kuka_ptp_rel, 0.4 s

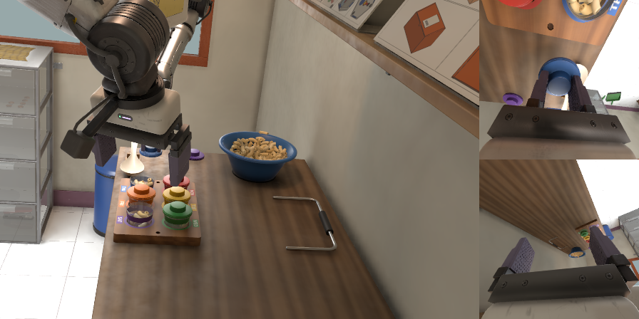R joints 46 113 -70 123 113 -60 -84, 255 -506 472, 2 31 -95, -100 7 0, 94. L joints -29 67 -71 116 -15 -48 24, -54 351 117, 0 0 -100, -93 -36 0, 36. Torso joints 630. Base. Camera 503 -1142 775, -17 91 -39, 96 24 13

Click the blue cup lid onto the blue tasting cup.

L: PTP_REL {A1 4.73, A2 -10.14, A3 -2.55, A4 3.48, A5 3.54, A6 -13.04, A7 -6.09}
L: GRIP(34.5)
